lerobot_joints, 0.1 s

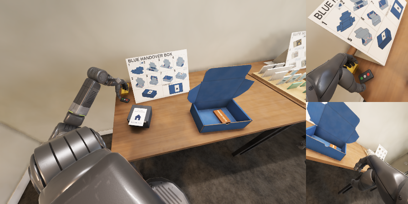R joints 50 70 -43 122 60 -47 23, 497 -241 940, 30 15 -94, 83 44 33, 30, tips 15 24 124, 24 69 125, 7 69 125, -10 40 66, -21 39 60. L joints -13 53 47 108 55 -84 7, 353 582 881, 0 0 -100, -94 -33 0, 71, tips 15 -4 124, 21 -90 126, 4 -91 126, -12 -90 122, -27 -88 109. Torso joints 238. Base. Head 41 42. Camera 99 55 1328, 50 49 -72, 65 -76 -6
{"right_j1.pos": 50.2, "right_j2.pos": 70.2, "right_j3.pos": -42.8, "right_j4.pos": 122.1, "right_j5.pos": 60.1, "right_j6.pos": -47.1, "right_j7.pos": 23.3, "right_grip.pos": 31, "right_thumb_x.pos": 15.5, "right_thumb_y.pos": 24.2, "right_thumb_z.pos": 124.4, "right_index_x.pos": 23.7, "right_index_y.pos": 69.0, "right_index_z.pos": 125.2, "right_middle_x.pos": 6.7, "right_middle_y.pos": 69.2, "right_middle_z.pos": 125.4, "right_ring_x.pos": -10.1, "right_ring_y.pos": 40.2, "right_ring_z.pos": 66.3, "right_little_x.pos": -21.5, "right_little_y.pos": 38.7, "right_little_z.pos": 59.9, "left_j1.pos": -12.7, "left_j2.pos": 52.9, "left_j3.pos": 46.7, "left_j4.pos": 108.4, "left_j5.pos": 54.6, "left_j6.pos": -83.6, "left_j7.pos": 7.1, "left_grip.pos": 74, "left_thumb_x.pos": 15.2, "left_thumb_y.pos": -4.0, "left_thumb_z.pos": 124.4, "left_index_x.pos": 21.0, "left_index_y.pos": -90.4, "left_index_z.pos": 125.6, "left_middle_x.pos": 3.7, "left_middle_y.pos": -90.5, "left_middle_z.pos": 125.5, "left_ring_x.pos": -12.1, "left_ring_y.pos": -90.3, "left_ring_z.pos": 121.9, "left_little_x.pos": -26.9, "left_little_y.pos": -88.4, "left_little_z.pos": 109.4, "t1.pos": 238.2, "forward.pos": 0.0, "left.pos": 0.0, "turn_left.pos": 0.0, "pan.pos": 40.8, "tilt.pos": 41.8}

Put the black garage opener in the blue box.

{"right_j1.pos": 50.2, "right_j2.pos": 70.2, "right_j3.pos": -42.8, "right_j4.pos": 122.1, "right_j5.pos": 60.1, "right_j6.pos": -47.1, "right_j7.pos": 23.3, "right_grip.pos": 32, "right_thumb_x.pos": 15.8, "right_thumb_y.pos": 23.4, "right_thumb_z.pos": 124.4, "right_index_x.pos": 23.7, "right_index_y.pos": 69.0, "right_index_z.pos": 125.2, "right_middle_x.pos": 6.7, "right_middle_y.pos": 69.1, "right_middle_z.pos": 125.4, "right_ring_x.pos": -10.1, "right_ring_y.pos": 40.1, "right_ring_z.pos": 66.8, "right_little_x.pos": -21.3, "right_little_y.pos": 38.7, "right_little_z.pos": 60.0, "left_j1.pos": -12.9, "left_j2.pos": 51.7, "left_j3.pos": 45.4, "left_j4.pos": 108.0, "left_j5.pos": 53.6, "left_j6.pos": -82.1, "left_j7.pos": 6.8, "left_grip.pos": 70, "left_thumb_x.pos": 15.2, "left_thumb_y.pos": -8.0, "left_thumb_z.pos": 124.4, "left_index_x.pos": 21.0, "left_index_y.pos": -87.4, "left_index_z.pos": 125.6, "left_middle_x.pos": 3.7, "left_middle_y.pos": -86.5, "left_middle_z.pos": 125.5, "left_ring_x.pos": -12.1, "left_ring_y.pos": -87.3, "left_ring_z.pos": 121.9, "left_little_x.pos": -27.9, "left_little_y.pos": -87.4, "left_little_z.pos": 109.4, "t1.pos": 238.2, "forward.pos": 0.0, "left.pos": 0.1, "turn_left.pos": 0.0, "pan.pos": 40.7, "tilt.pos": 41.8}
